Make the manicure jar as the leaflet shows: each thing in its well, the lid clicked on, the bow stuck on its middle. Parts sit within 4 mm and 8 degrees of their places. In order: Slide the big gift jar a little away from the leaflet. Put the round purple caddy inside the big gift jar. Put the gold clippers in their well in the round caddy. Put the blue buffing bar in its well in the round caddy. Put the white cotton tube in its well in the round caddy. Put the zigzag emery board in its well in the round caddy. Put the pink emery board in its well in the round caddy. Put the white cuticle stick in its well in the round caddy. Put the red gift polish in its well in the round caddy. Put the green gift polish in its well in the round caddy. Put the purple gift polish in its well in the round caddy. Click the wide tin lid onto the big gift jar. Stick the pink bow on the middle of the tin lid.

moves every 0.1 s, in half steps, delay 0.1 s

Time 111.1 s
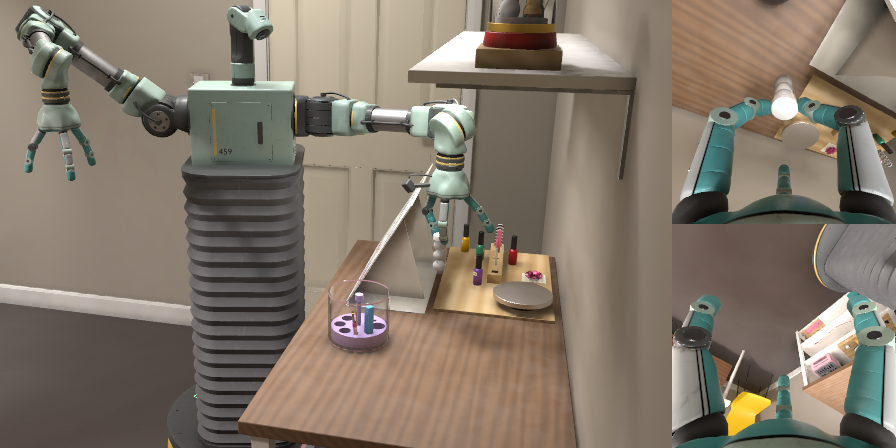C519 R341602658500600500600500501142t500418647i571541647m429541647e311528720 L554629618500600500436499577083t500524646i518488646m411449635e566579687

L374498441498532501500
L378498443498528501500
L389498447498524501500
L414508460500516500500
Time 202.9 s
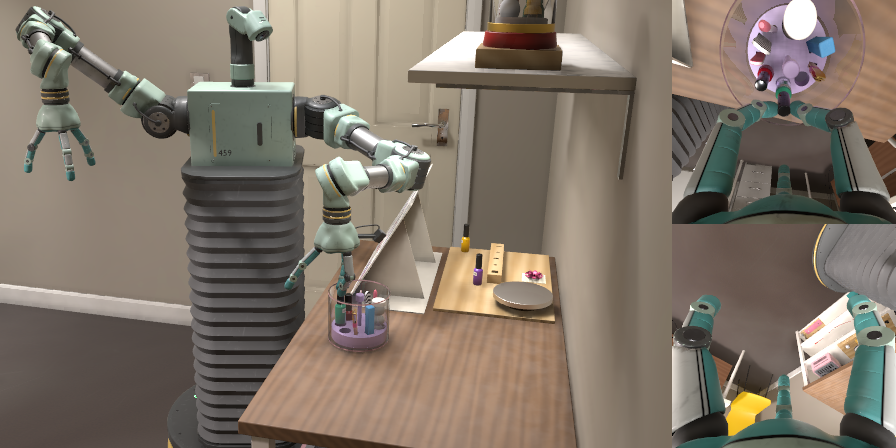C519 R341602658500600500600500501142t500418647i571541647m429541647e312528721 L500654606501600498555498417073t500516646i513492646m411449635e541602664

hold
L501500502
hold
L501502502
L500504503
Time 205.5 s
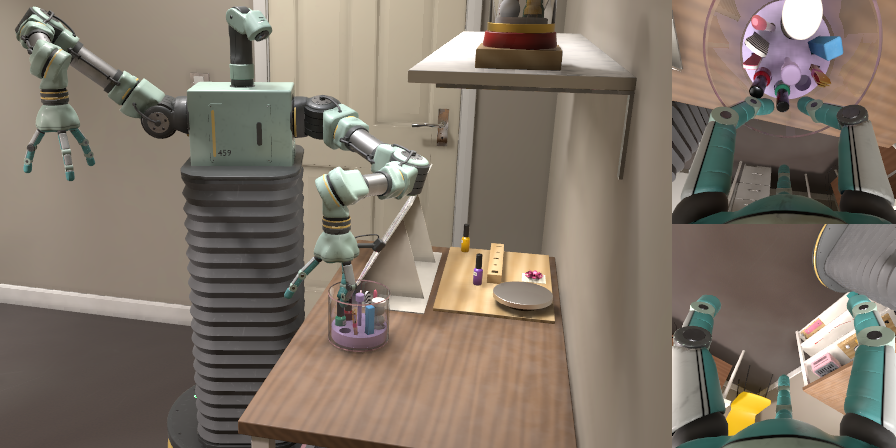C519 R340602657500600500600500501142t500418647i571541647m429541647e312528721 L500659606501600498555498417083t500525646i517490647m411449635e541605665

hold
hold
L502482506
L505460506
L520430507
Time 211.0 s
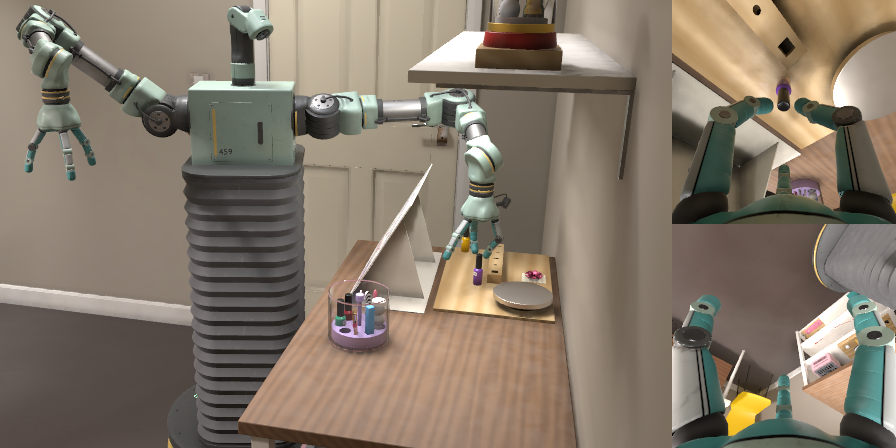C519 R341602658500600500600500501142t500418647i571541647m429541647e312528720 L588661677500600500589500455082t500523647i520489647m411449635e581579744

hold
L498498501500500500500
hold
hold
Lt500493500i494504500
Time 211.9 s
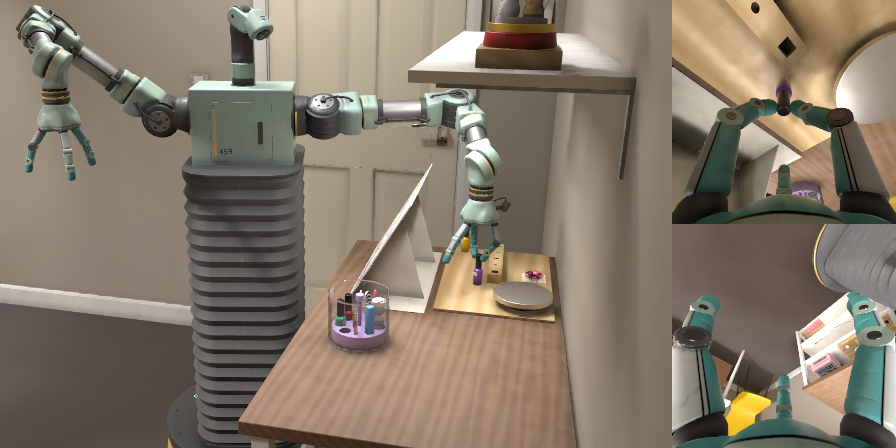C519 R341602658500600500600500501142t500418647i571541647m429541647e312528720 L588662677500600500589500455075t500517647i515491647m411449635e581580743

Lt500496499i495502499
Lt500496498i494504498
Lt500496498i494505498
Lt500496498i495507497
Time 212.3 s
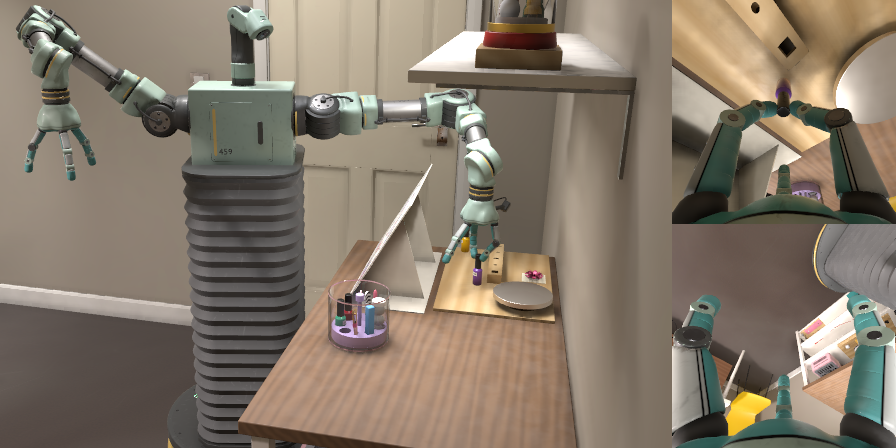C519 R341602658500600500600500501142t500418647i571541647m429541647e312528720 L588662677500600500589500455073t500515647i512491647m411449635e581580743

Li497508497
hold
hold
L498474501
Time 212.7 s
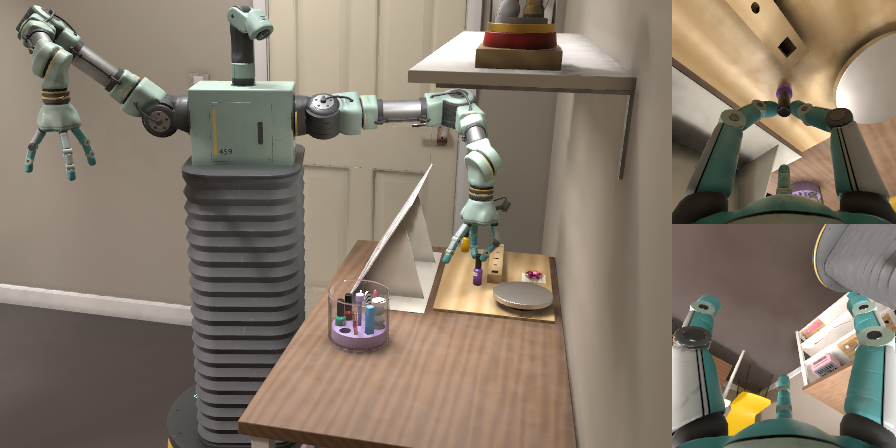C519 R341602658500600500600500501142t500418647i571541647m429541647e312528720 L588662677500600500589500455073t500516647i513492647m411449635e581580743

L498448501
L498412501
L497390502
L497372500
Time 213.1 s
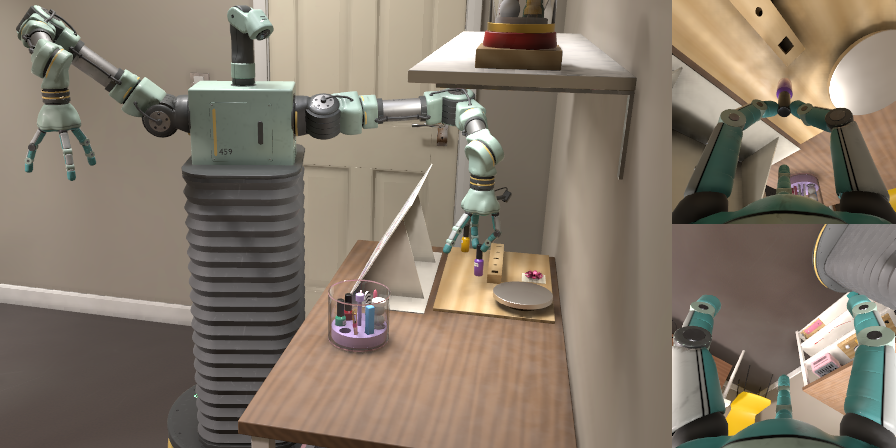C519 R341602658500600500600500501142t500418647i571541647m429541647e312528720 L588650677500600500589500455073t500516647i513492647m411449635e581577746

L494370492
L482394461
L470428425
L460464395
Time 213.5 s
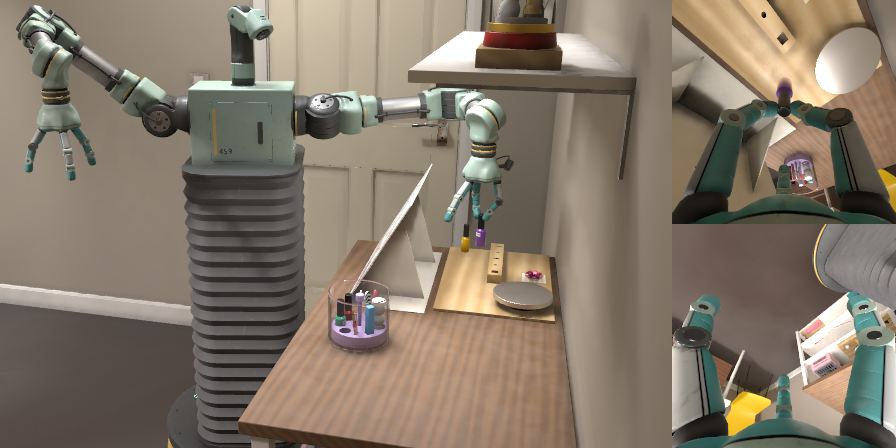C519 R341602658500600500600500501142t500418647i571541647m429541647e312528720 L586632671500600499589499455073t500516647i513492647m411449635e581577741

L456484380
L453494377e484566358
L451496377e474548358
L446496377e466522364
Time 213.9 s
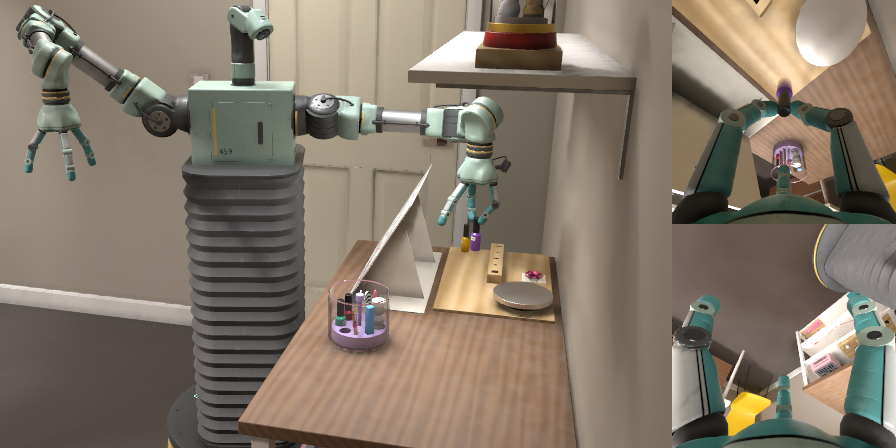C519 R341602657500600500600500501142t500418647i571541647m429541647e312527720 L579630650499600500590501455073t500516647i513492647m411449635e579589719

L442496378e460504369
L435494383e456484377
L428494389e452480388
L418494397e447484395
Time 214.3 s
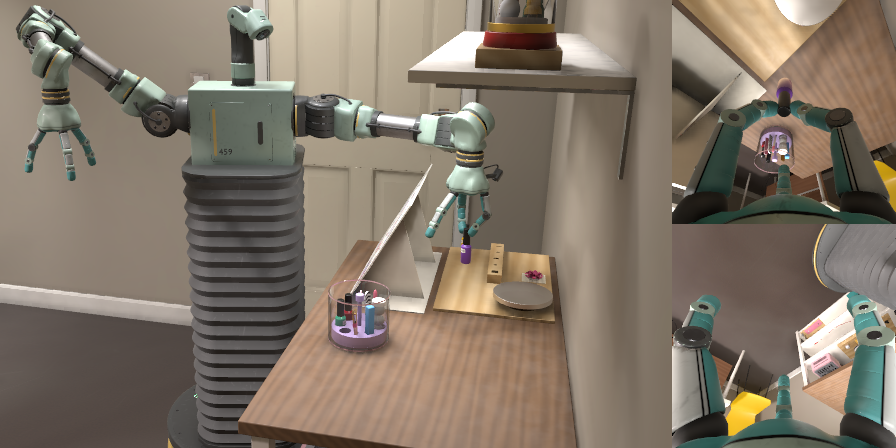C519 R341602658500600500600500501142t500418647i571541647m429541647e312528720 L569630630500600500589500455073t500516647i513492647m411449635e572588698

L407496405e443486400
L399496414e441486407
L390496423
L383496436
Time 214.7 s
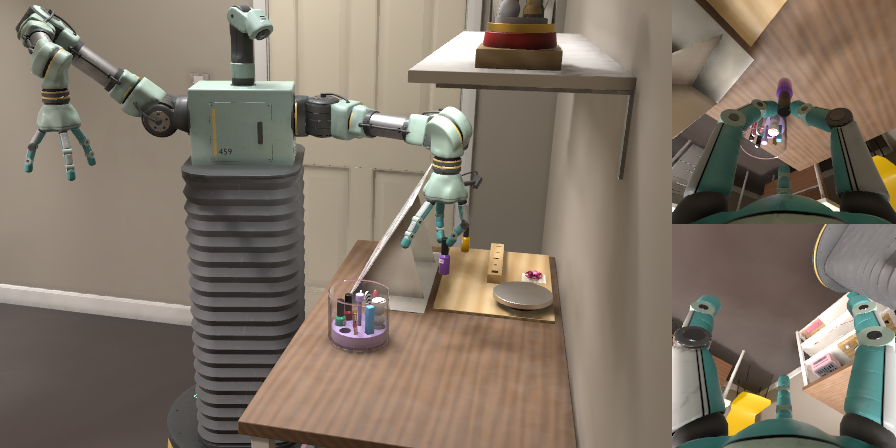C519 R341602657500600500600500501142t500418647i571541647m429541647e312527720 L553630614500600500589500455073t500516647i513492647m411449635e563585683

L377496445
L375496455
L371496460e434496434
L371496463
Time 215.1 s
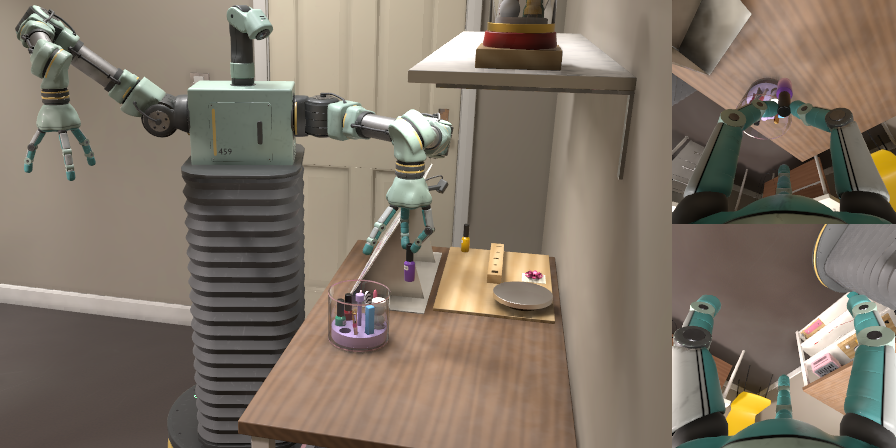C519 R341602658500600500600500501142t500418647i571541647m429541647e311528720 L532630605500600500589500455073t500516647i513492647m411449635e553585671

L370498466
L376498467
L387500471
L416508479
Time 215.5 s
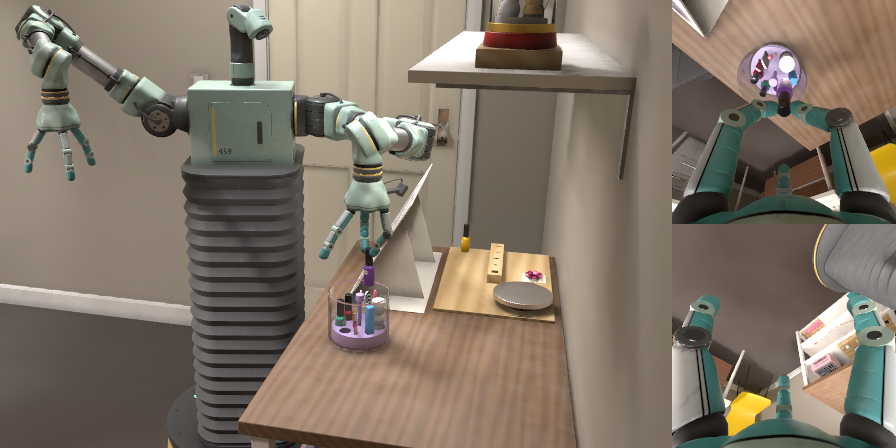C519 R341602657500600500600500501142t500418647i571541647m429541647e311527720 L510630599500600500589500455073t500516647i513492647m411449635e541585662

L445518487
L474518495
hold
hold
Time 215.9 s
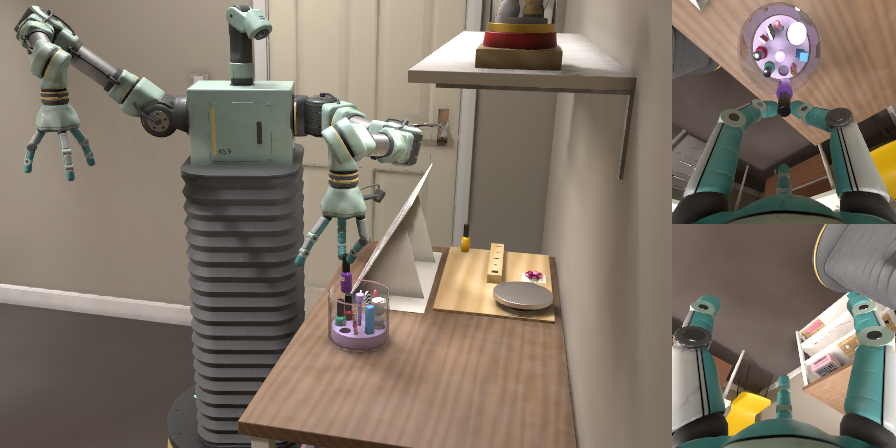C519 R341602657500600500600500501142t500418647i571541647m429541647e311527720 L503633597500600500590500455073t500516647i513492647m411449635e536587659

hold
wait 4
L504498505
hold
hold
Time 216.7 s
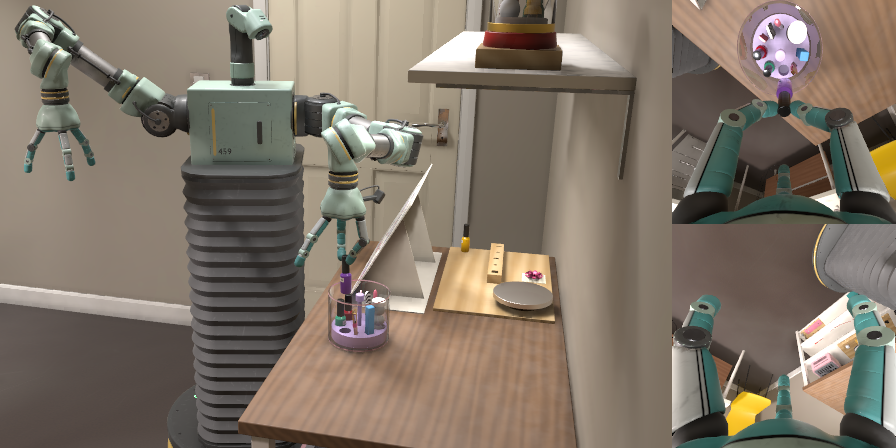C519 R341602658500600500600500501142t500418647i571541647m429541647e311527720 L503633597500600500589500455073t500516647i513492647m411449635e536587659

hold
hold
L500522503501500502500
L500550503
L500582503501500504500
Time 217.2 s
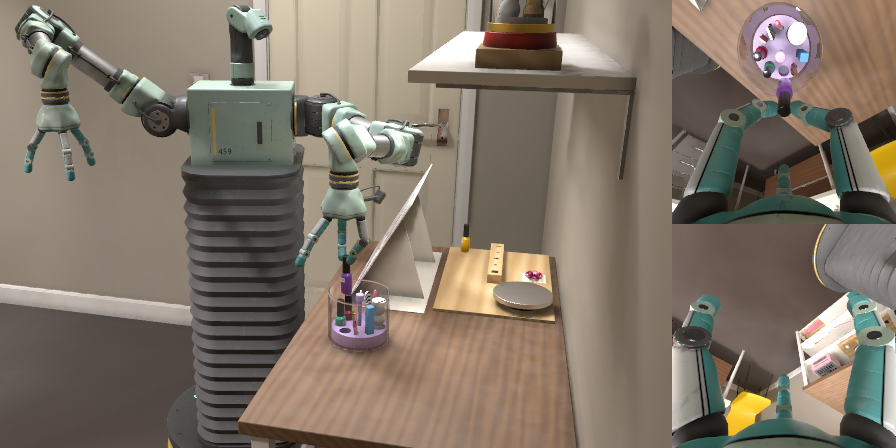C519 R341602658500600500600500501142t500418647i571541647m429541647e311527720 L503635597500600500589500455073t500516647i513492647m411449635e536589659

L501598502
L502592503
L502574503
L500542503
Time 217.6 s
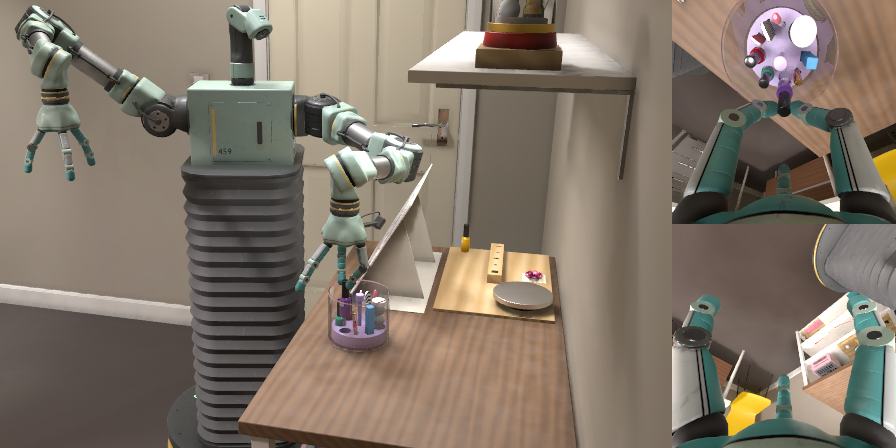C519 R341602657500600500600500501142t500418647i571541647m429541647e311527720 L503651597498600501589502455073t500516647i513492647m411449635e536599660

L500518503
hold
hold
hold
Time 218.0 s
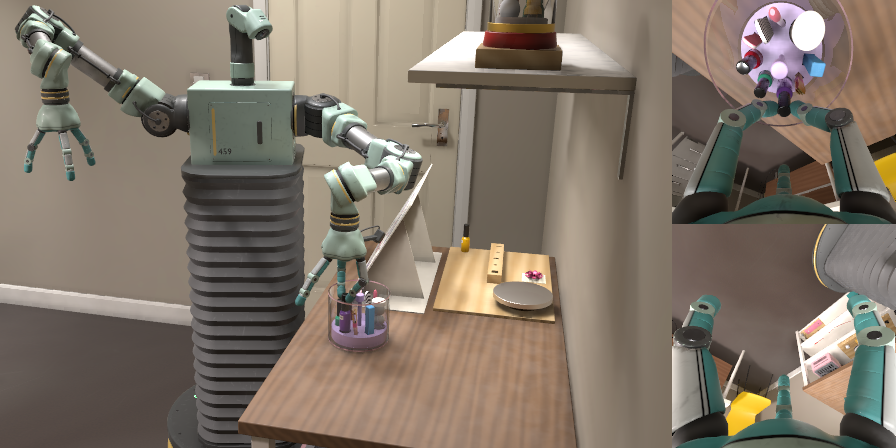C519 R341602658500600500600500501142t500418647i571541647m429541647e311527720 L503655597498600500589502455073t500516647i513492647m411449635e536601660

hold
L501500502
L501502502
L501504502
L501506504
L501508504
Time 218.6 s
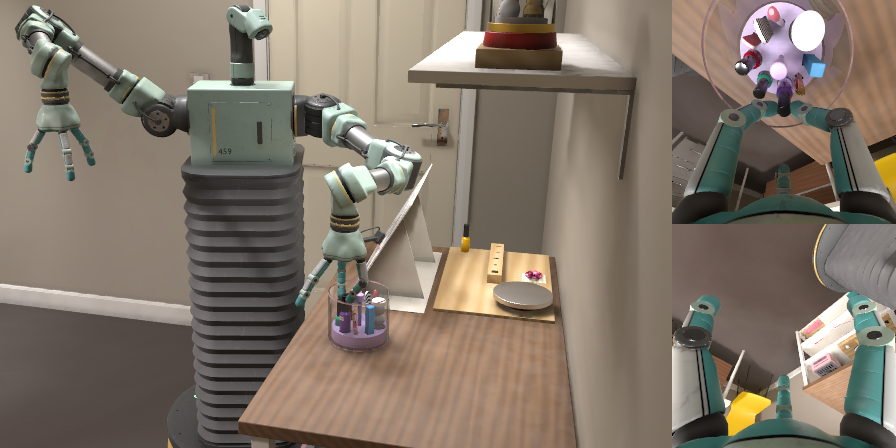C519 R341602658500600500600500501142t500418647i571541647m429541647e311527720 L503655597498600500589502455073t500516647i513492647m411449635e536601660

L501510504
L501510502
L501508502
L501508502
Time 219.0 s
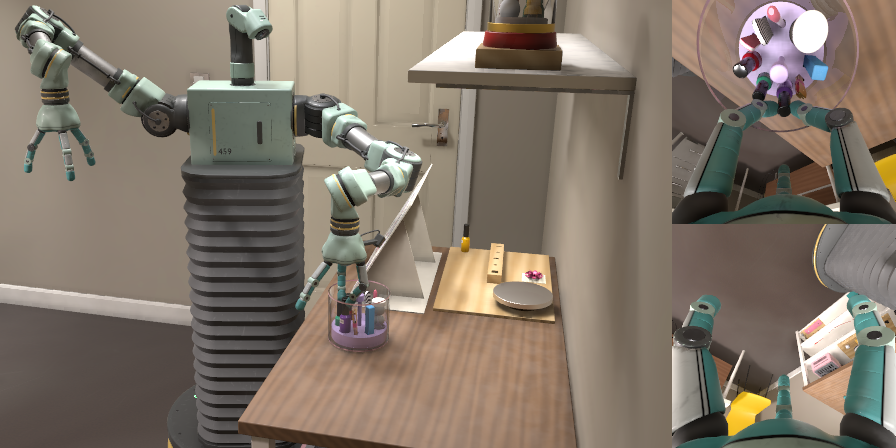C519 R341602658500600500600500501142t500418647i571541647m429541647e311527720 L503657597498600500589502455073t500516647i513492647m411449635e536602661

L500508503
L500510503
hold
hold
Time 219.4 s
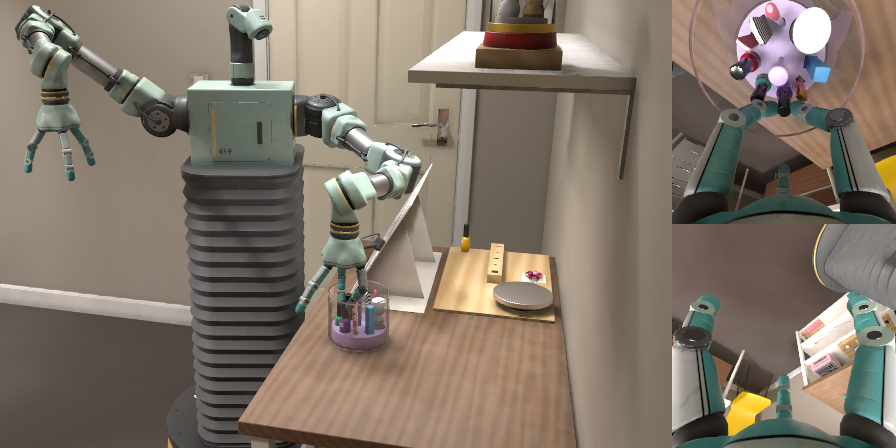C519 R341602658500600500600500501142t500418647i571541647m429541647e311527720 L503659597498600500589502455073t500516647i513492647m411449635e535603661

hold
hold
Lt500507500i506497500
Lt500510500i507496500
Lt500510499i506496499
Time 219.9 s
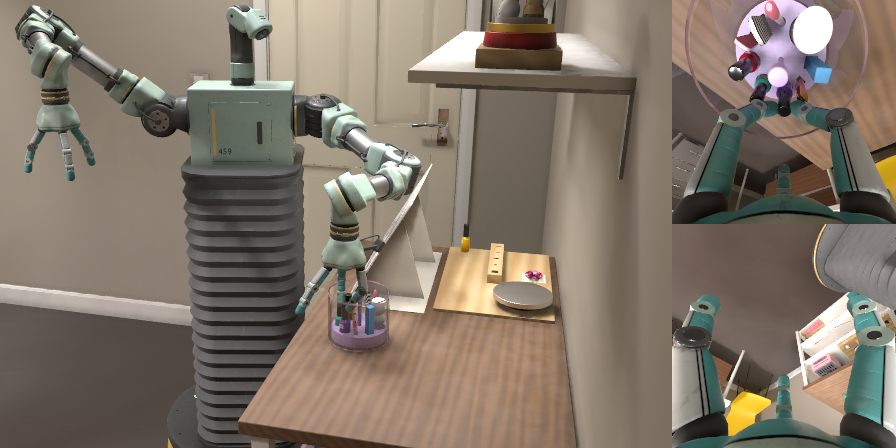C519 R341602658500600500600500501142t500418647i571541647m429541647e311527720 L503660597498600500589502455077t500519647i515491647m411449635e535604661

L502498503t500502500i503498500
Lt500496500i499500500
Lt500494501
Lt500496500i498501500
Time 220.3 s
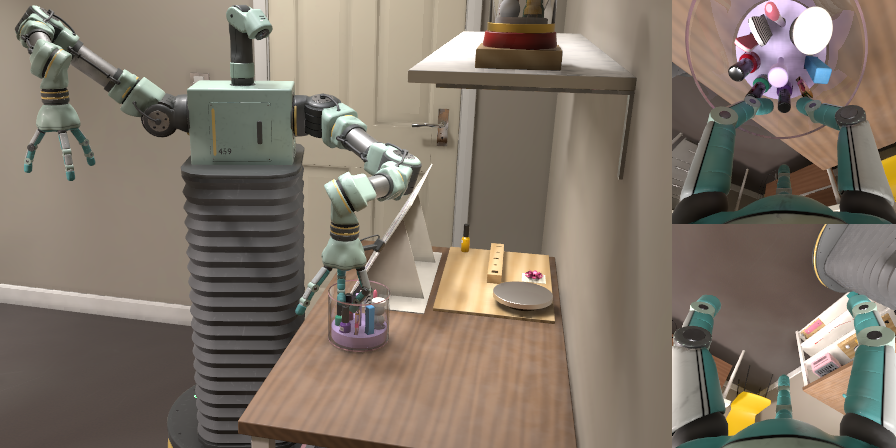C519 R341602658500600500600500501142t500418647i571541647m429541647e311527720 L503660597498600500589502455082t500522646i519489647m411449635e536604661

hold
Lt500499500
Li501500500
Li501500500
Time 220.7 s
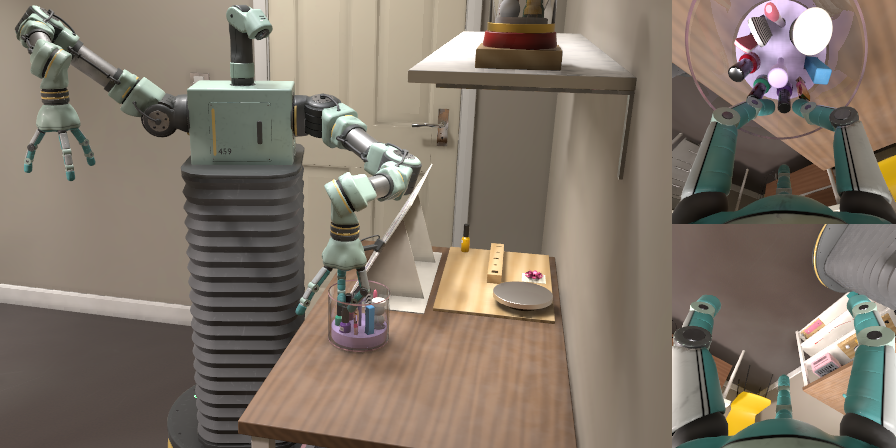C519 R341602658500600500600500501142t500418647i571541647m429541647e311527720 L503660597498600500589502455079t500520647i517489647m411449635e536604661

hold
hold
hold
hold
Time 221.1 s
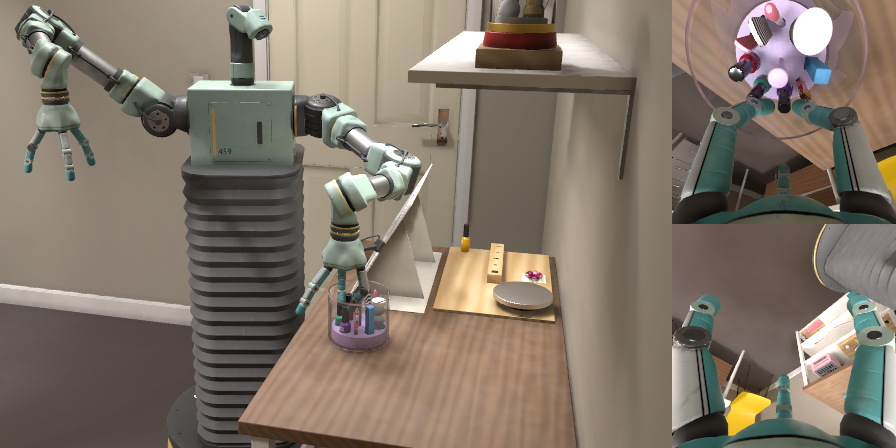C519 R341602658500600500600500501142t500418647i571541647m429541647e311527720 L503660597498600500589502455079t500519647i518489647m411449635e536604661

L500478503
L500454503
L501422502
L501404502
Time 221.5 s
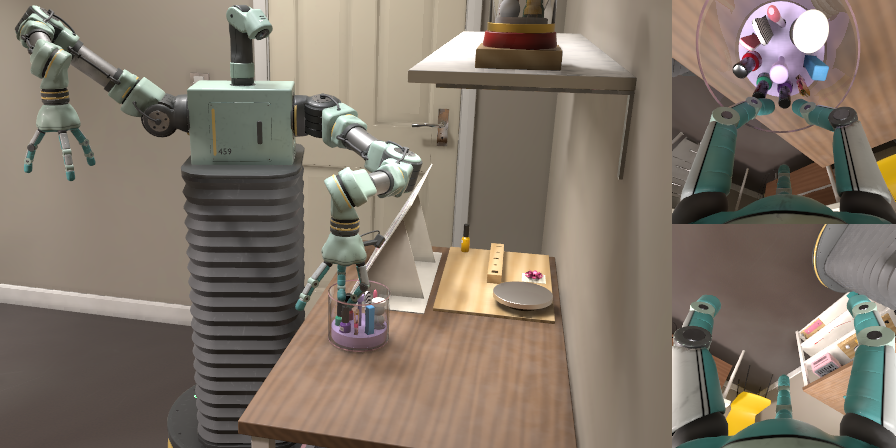C519 R341602657500600500600500501142t500418647i571541647m429541647e311527720 L503654597498600500589502455079t500519647i518489647m411449635e536600660

L500406503
L500422503
L500452503
hold
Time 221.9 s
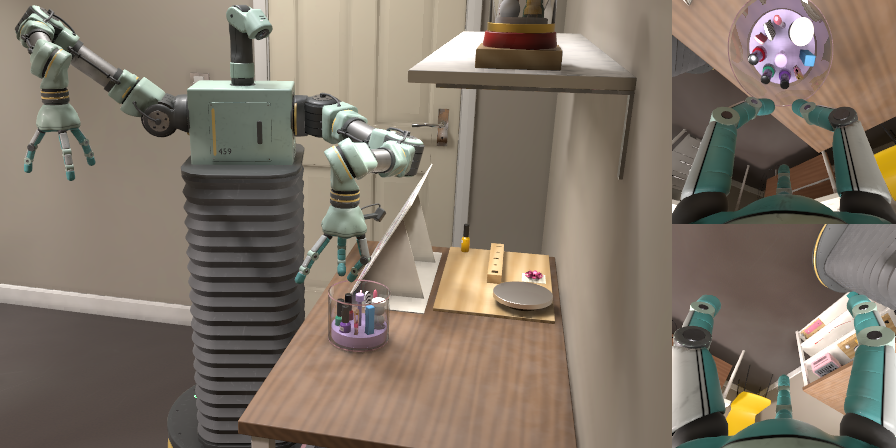C519 R341602658500600500600500501142t500418647i571541647m429541647e311527720 L503640597498600500589502455079t500519647i518489647m411449635e537591660

hold
hold
L527498502500498500500t500514500i515491500m526515512e504504502
L555500503500496500500t500527500i523487500m545526513e517508512
L595502505500488500500t500533500i528484500m533519509
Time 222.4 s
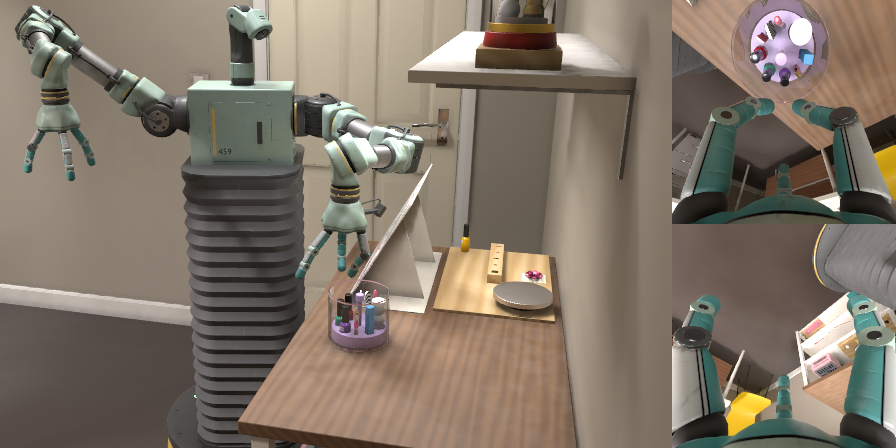C519 R341602657500600500600500501142t500418647i571541647m429541647e311528720 L505640597498600500590502456079t500527647i525486647m424456643e538591660

L619502507500480500500t500532499i527485499m511506500
L636504506500472500500t500527499i526485499m490494498
L643504509500466500500t500527499i525486499m481489499
L641504520499462498500
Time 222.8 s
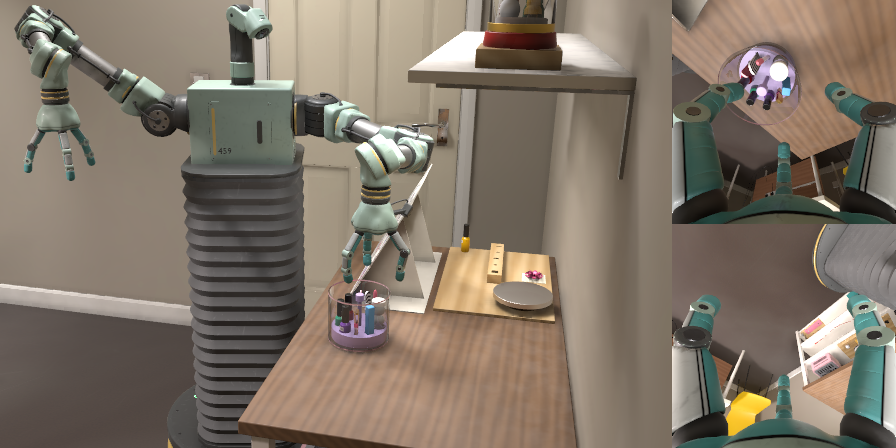C519 R341602658500600500600500501142t500418647i571541647m429541647e311527720 L525641598498600500594502467118t500567647i558466647m441466647e546591666

L638504535500460497500t500509501
L629504557500458497500t500504500
L624504573502456499500t500503500
L621504581500456500500t500501499
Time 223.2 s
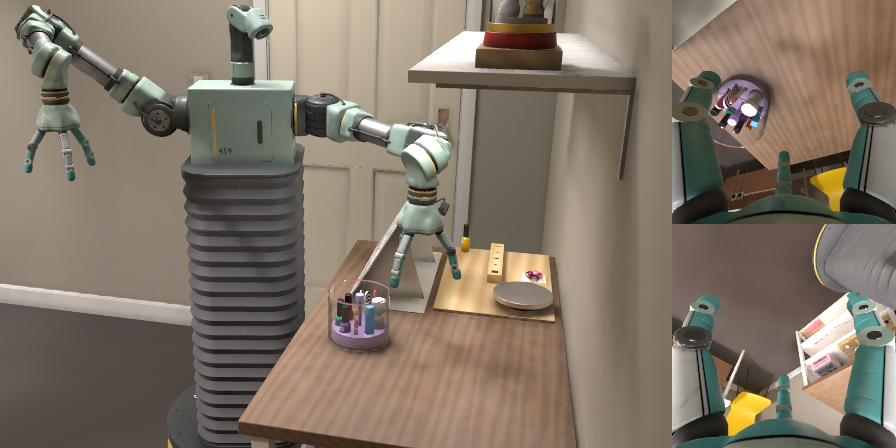C519 R341602657500600500600500501142t500418647i571541647m429541647e311527720 L548642604499600500599501490142t500582647i571459646m429459647e556591675

L619506585500456500500
L617504584499456498500t500499500
L616506585500456497500
L616506585502458499500
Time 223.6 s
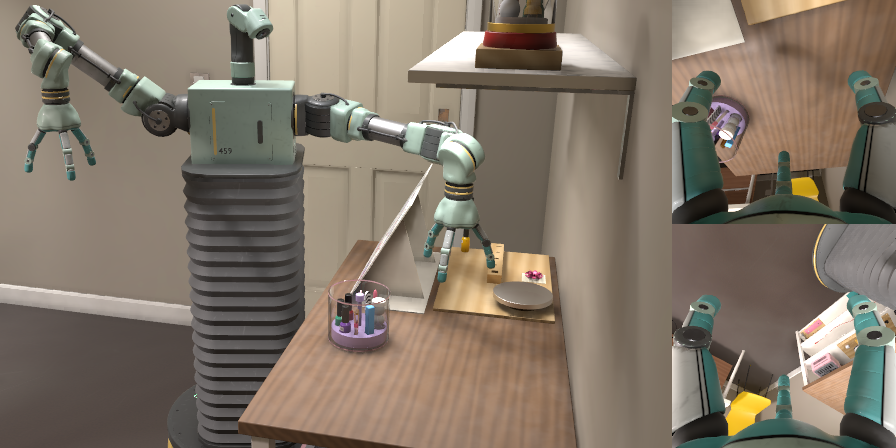C519 R341602658500600500600500501142t500418647i571541647m429541647e311527720 L568643617499600500599501516142t500582646i571459646m429459647e567592690

L616508585502460499500
L616514585500462500500
L616520585499466498500
L613530585500472500500
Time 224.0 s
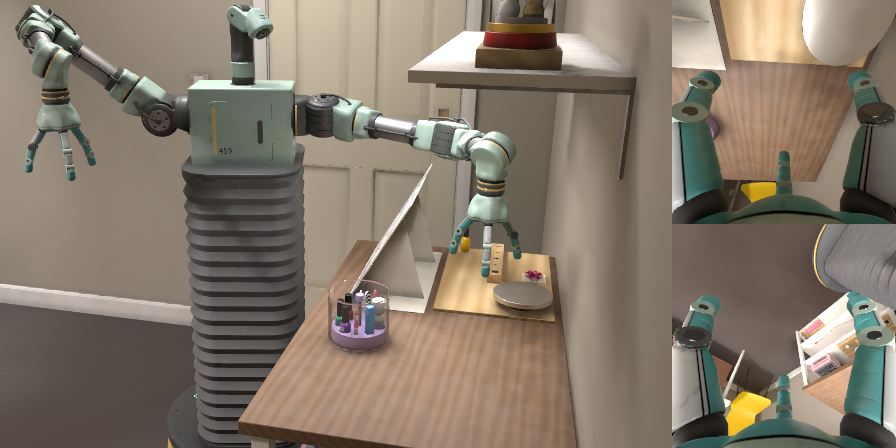C519 R341602658500600500600500501142t500418647i571541647m429541647e311527720 L588645631499600500592501538142t500582647i571459646m429459647e574592702

L607542580502478499500
L594558569
L577572557
L553572540499498498500
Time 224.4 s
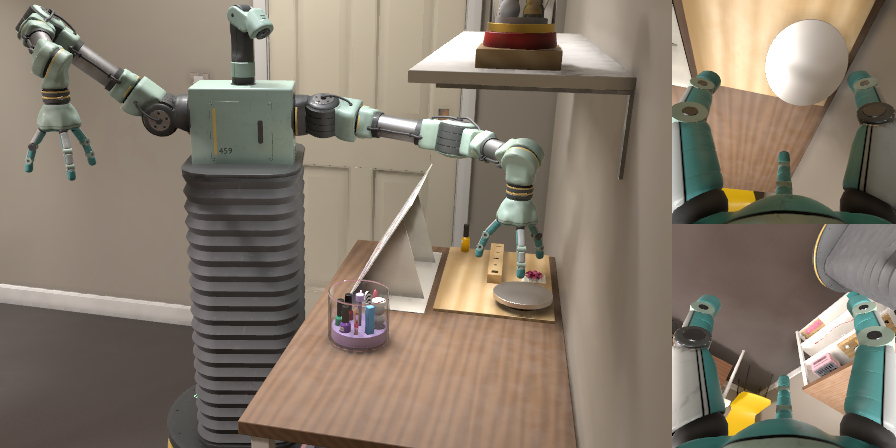C519 R341602658500600500600500501142t500418647i571541647m429541647e311527720 L606654644499600501587500549142t500582647i571459646m429459647e576594708

L528562524
L510538510
L502518506
hold
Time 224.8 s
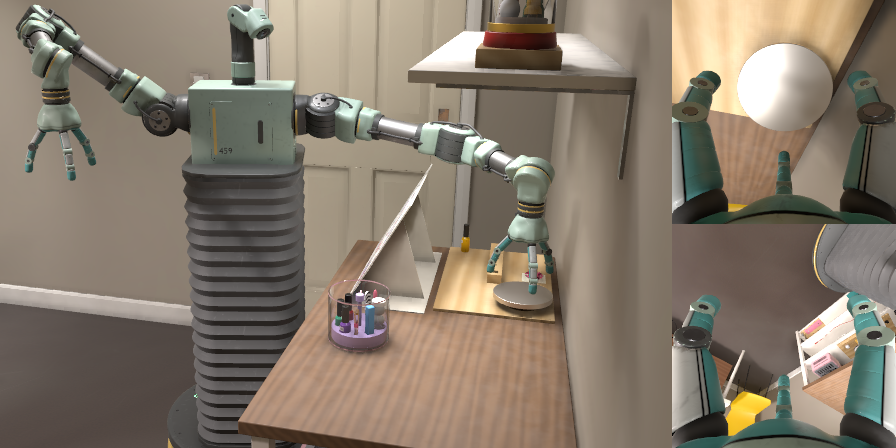C519 R341602658500600500600500501142t500418647i571541647m429541647e311527720 L611664648500600500587500550142t500582647i571459646m429459647e575597708

hold
L497496502
hold
hold
L500518503
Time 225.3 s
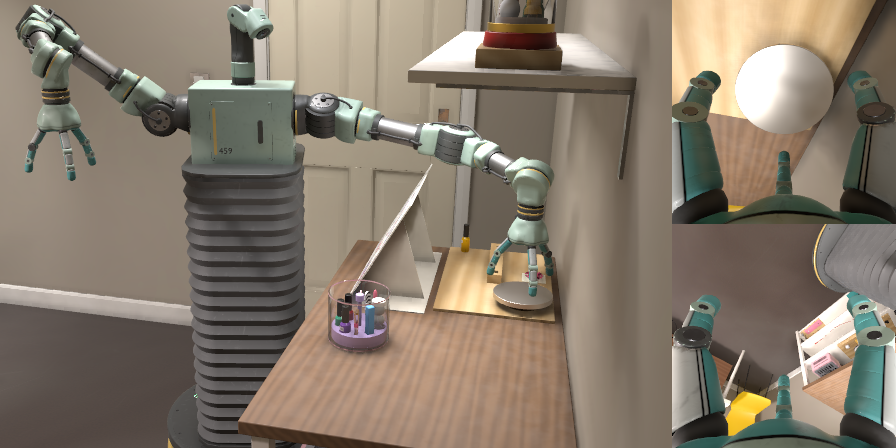C519 R341602658500600500600500501142t500418647i571541647m429541647e311527720 L611664648500600500587500550142t500582647i571459646m429459647e575597708

L501538504
L501554504
L500550503
L498534501
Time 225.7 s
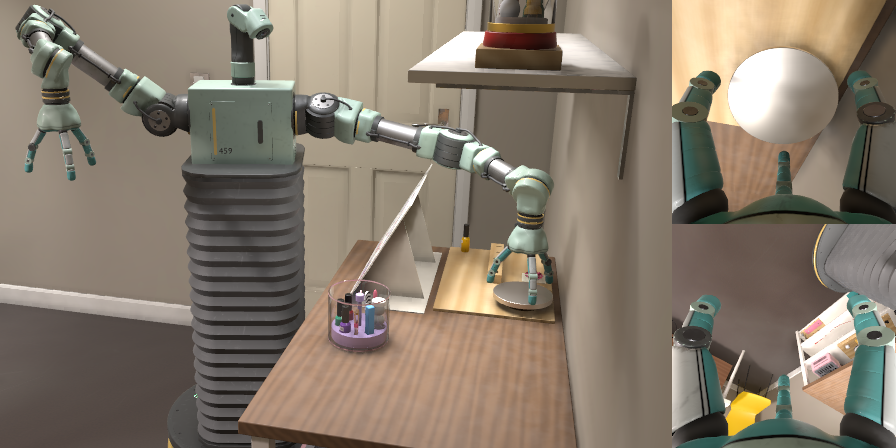C519 R341602658500600500600500501142t500418647i571541647m429541647e311527720 L612672648500600500587500550142t500582647i571459646m429459647e574601707

hold
hold
hold
hold
hold
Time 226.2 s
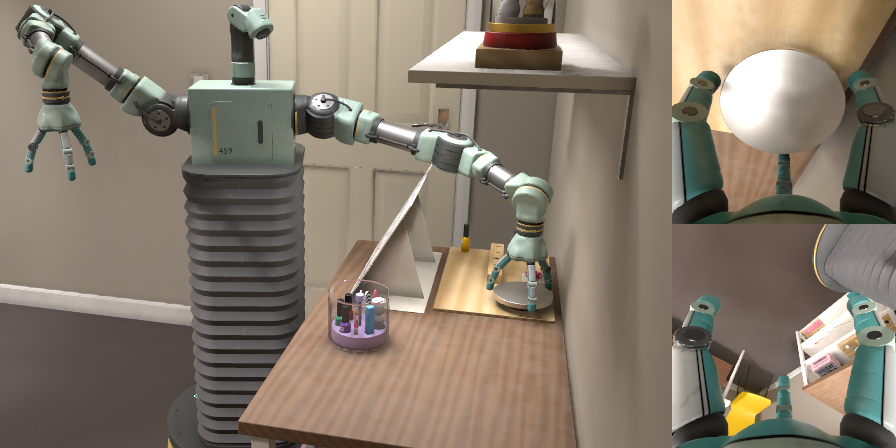C519 R341602658500600500600500501142t500418647i571541647m429541647e311527720 L612674648500600500587500550142t500582647i571459646m429459647e574602706

hold
L496496501
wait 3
Lt500495500i495503500m504502500
Lt500488500m510505500
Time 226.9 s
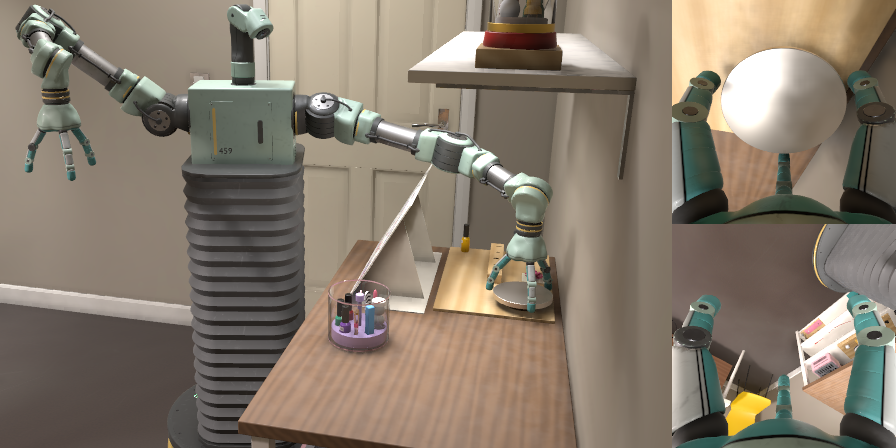C519 R341602658500600500600500501142t500418647i571541647m429541647e311527720 L612674648500600500587500550142t500581647i569460646m430460647e574602706

Lt500490500i495503500
Lt500501500i499500500m501500500
Lt500494503i485509504m510507504
Lt500483504i471516505m525516505
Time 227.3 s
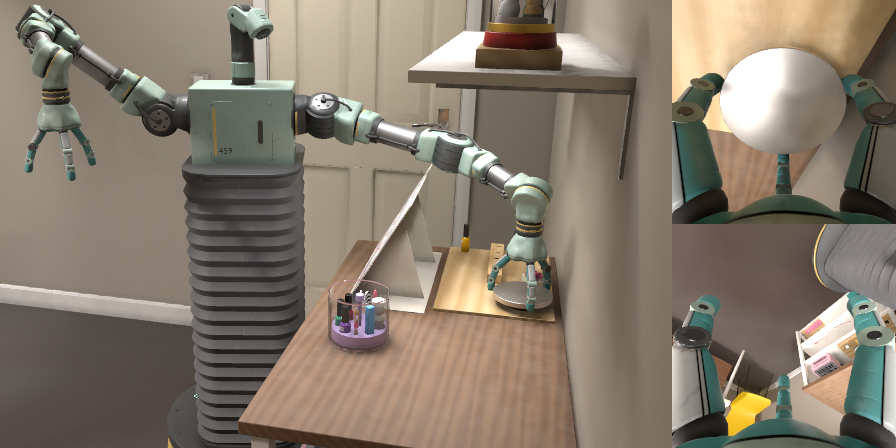C519 R341602658500600500600500501142t500418647i571541647m429541647e311527720 L612674648500600500587500550135t500576647i566462646m435462647e574602706

Lt500472503i462522502m537522502
Lt500472503m536520502
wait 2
L497476502
L497454502
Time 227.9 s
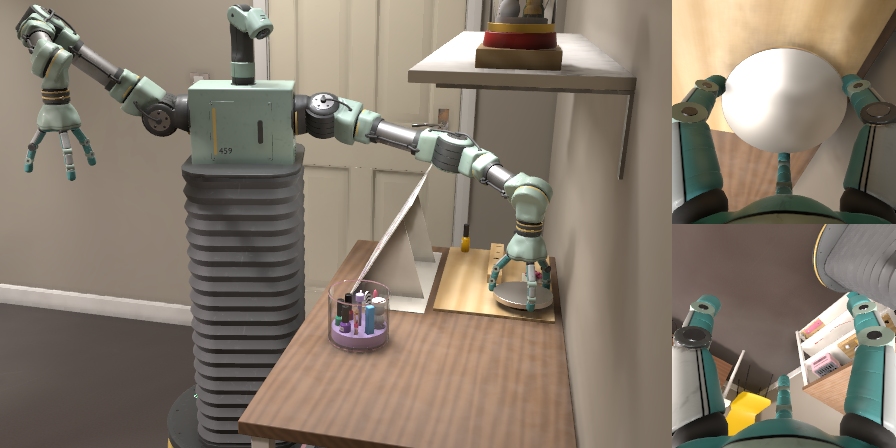C519 R341602658500600500600500501142t500418647i571541647m429541647e311527720 L612674648500600500587500550132t500575648i564463647m436464648e574602706

L500418503
L497394502i465522502
L490376497
L476376488
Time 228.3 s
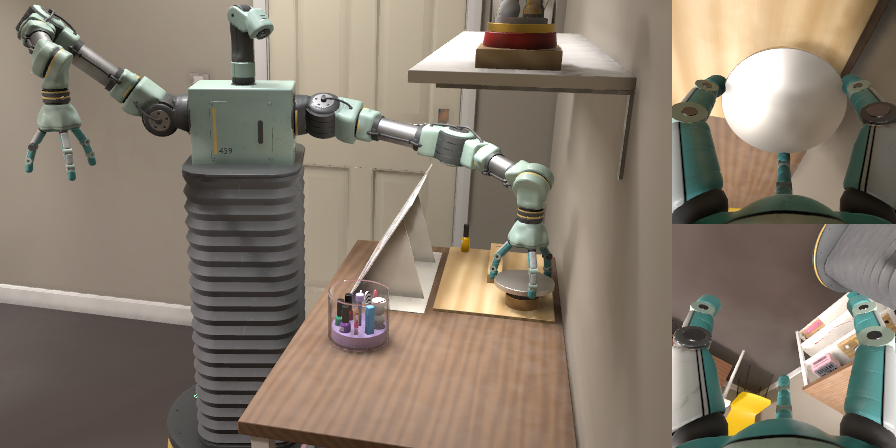C519 R341602658500600500600500501142t500418647i571541647m429541647e311527720 L612661648500600500587500550132t500575648i564463647m436463648e576595709

L444408467
L415446445
L392480429
L382492422i465523502
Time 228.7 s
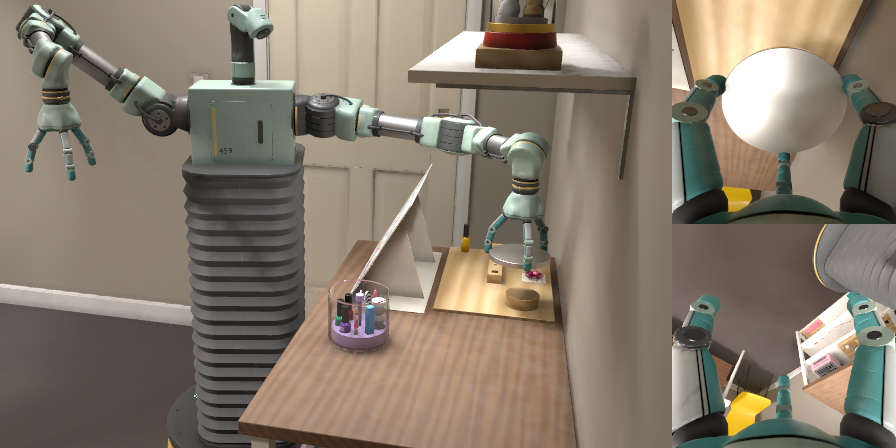C519 R341602658500600500600500501142t500418647i571541647m429541647e311527720 L602647642500600500587500550132t500575648i564463647m436463648e575592706

L380496423
L379496421
L380496423
L379496424
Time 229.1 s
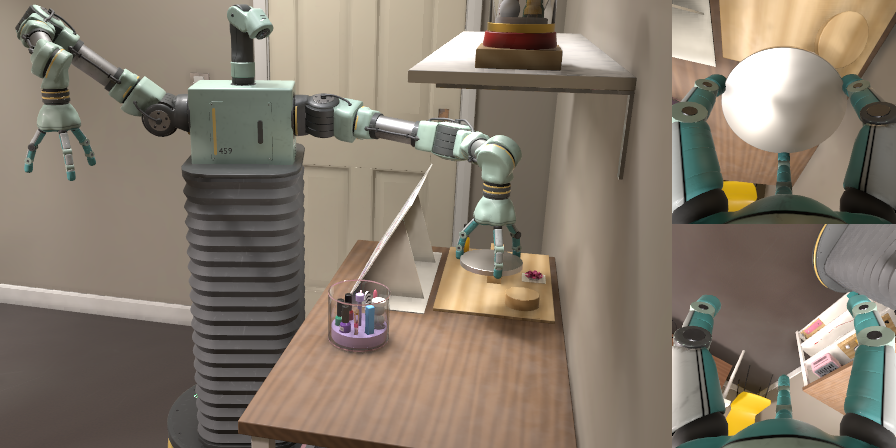C519 R341602657500600500600500501142t500418647i571541647m429541647e311527720 L583647628500600500587500550132t500575647i564463647m437463648e571594696

L378496427
L377496428
L375496432
L371496438m534521502
